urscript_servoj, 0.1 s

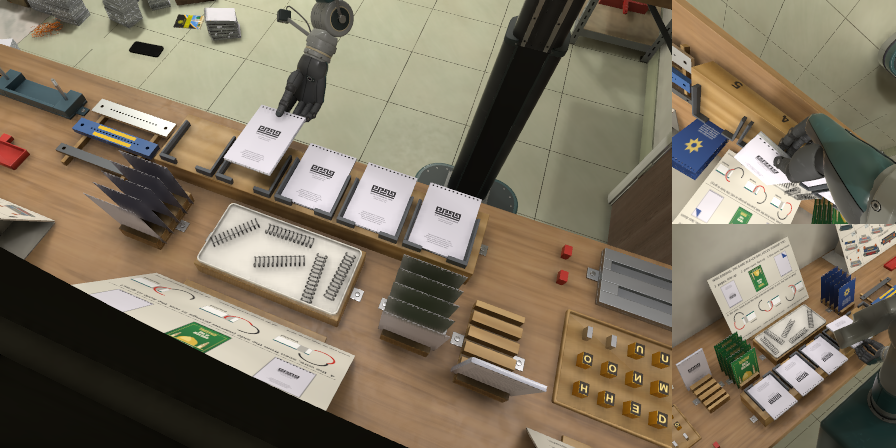R joints 28 86 -96 104 -49 -37 -43, 380 -463 120, 99 -9 -6, -7 -7 -100, 1, tips 17 40 124, 21 57 126, 3 55 124, -12 53 121, -27 52 109. Torso joints 866. Base. Camera 949 -110 817, -46 -18 -87, -38 93 1
servoj([0.4860, 1.4975, -1.6738, 1.8223, -0.8598, -0.6424, -0.7587])
rq_move(252)
set_thumb([0.017, 0.040, 0.124])
set_index([0.021, 0.057, 0.126])
set_middle([0.003, 0.055, 0.124])
set_ring([-0.012, 0.053, 0.121])
set_little([-0.027, 0.052, 0.109])
set_torso([0.866])
set_base([0.000, 0.000, 0.0000])

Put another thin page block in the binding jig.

servoj([0.4455, 1.4527, -1.6835, 1.6844, -1.1291, -0.6357, -0.5373])
rq_move(255)
set_thumb([0.017, 0.079, 0.101])
set_index([0.019, 0.030, 0.112])
set_middle([0.005, 0.044, 0.119])
set_ring([-0.012, 0.049, 0.119])
set_base([0.000, 0.000, -0.0002])
